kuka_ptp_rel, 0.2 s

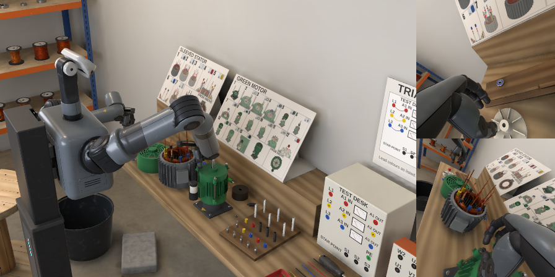R joints 121 57 -142 112 -6 7 116, 521 -52 185, 0 -1 -100, 55 83 0, 4, tips 17 32 107, 25 61 109, 6 44 75, -13 40 67. L joints -17 52 8 120 22 -79 61, 452 505 119, 0 0 -100, -70 -72 1, 36, tips 17 -20 123, 26 -73 125, 6 -73 125, -13 -40 67. Torso joints 660. Base. Camera -402 -1595 1292, 46 74 -48, 85 -53 0

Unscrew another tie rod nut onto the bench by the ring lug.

R: PTP_REL {A1 1.82, A2 -0.94, A3 -1.81, A4 1.52, A5 1.55, A6 -3.02, A7 2.87}
R: GRIP(4.4)
L: PTP_REL {A1 0.05, A2 0.01, A3 -0.03, A4 -0.07, A5 0.02, A6 0.02, A7 -0.01}
L: GRIP(36.4)
